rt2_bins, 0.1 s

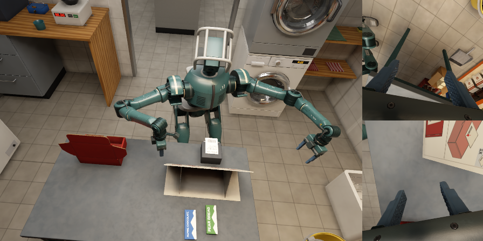R 374 -351 162, 0 0 -100, 100 -1 0, 60. L 548 434 145, 1 -26 -97, 100 4 0, 81. Base. Camera 1031 -426 1194, -62 17 -76, 21 98 4

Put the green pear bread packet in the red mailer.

0 128 128 128 128 128 128 115 128 128 128 128 128 128 67 128 129 127
